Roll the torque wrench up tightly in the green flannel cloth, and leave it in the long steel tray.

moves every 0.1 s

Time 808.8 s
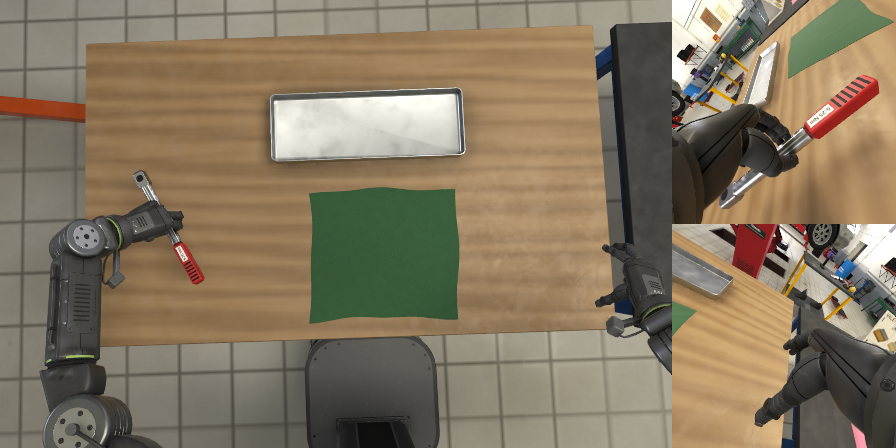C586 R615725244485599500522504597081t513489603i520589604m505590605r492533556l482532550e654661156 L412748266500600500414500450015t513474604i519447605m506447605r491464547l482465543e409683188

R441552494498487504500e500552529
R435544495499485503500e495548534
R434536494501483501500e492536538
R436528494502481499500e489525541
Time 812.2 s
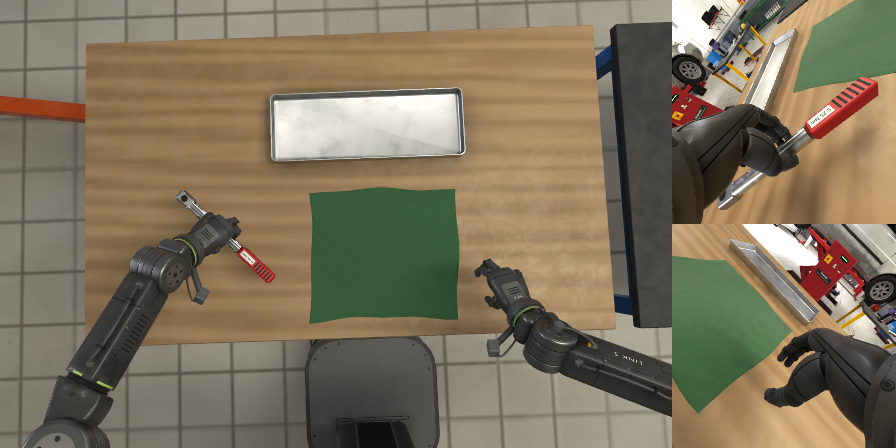C586 R570747238492600497475501597039t513513605i520564606m505564605r492533556l482532550e646680186 L444750261498600500434499425015t513474604i520447606m505447605r491464547l482465543e404678180

R500499499t500506499i500497499m500496499r500500499l500500499 L569501487500481498500t501486496i499508497m500507497e507495515
Rt500501500i500499500m500499500r500501500 L569501487500482498500t501487496
Rt500504500i500498500m500498500 L569500487501481499500i499507498m500506497
R500499499501499500500t499500500i500501500m500501500 L568500488501481499500
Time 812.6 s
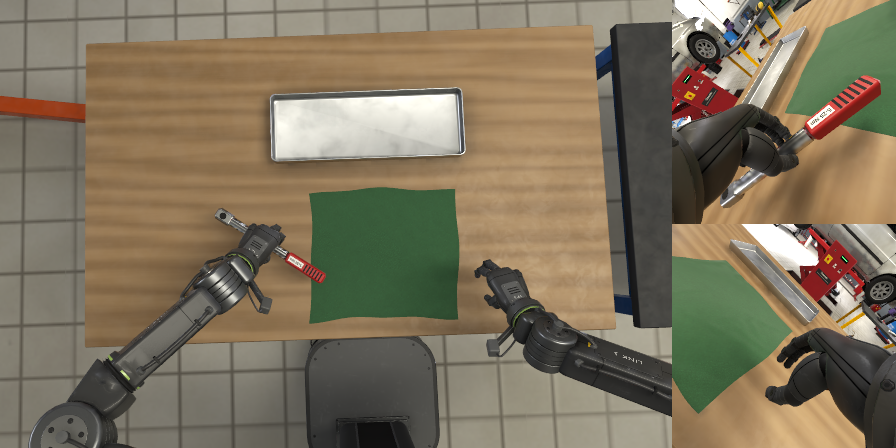C586 R570747238492600497475501597034t513516605i520562605m505562605r492534556l482532550e646680186 L467751257499600499451499413015t513475604i520447605m505447605r491464547l482465543e406678186

Rm500501500l501500500 L568500489501480499500
Rr500499500 L567500490501480499500
R499500498 L567500489501480499500
L567501488501481500500e544524540
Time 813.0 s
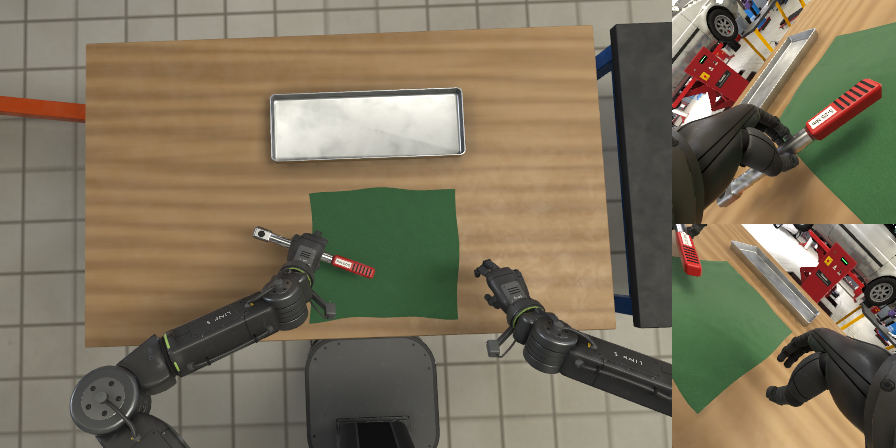C586 R570747238492600498474500597035t512515604i520563605m505563605r492534556l482532550e646680186 L489752254500600499471499404015t513475604i520447606m506447605r491464547l482465543e415686197

Rt501500500 L568501488501481500500e551524540
L567501488501481500500e558522539
R499499499 L566502488501482499500e564513539
L559506489500484499500e564502536
